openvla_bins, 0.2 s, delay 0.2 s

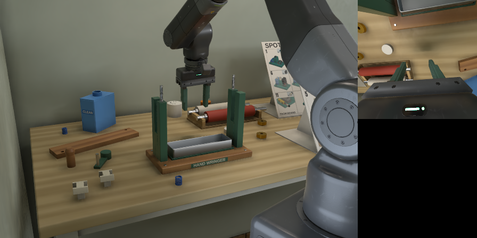R 51 -46 1100, 1 89 45, -93 17 -33, 60. Base. Camera 1230, 0 -95 -32

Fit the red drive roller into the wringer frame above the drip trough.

152 122 143 133 71 85 139 128 128 128
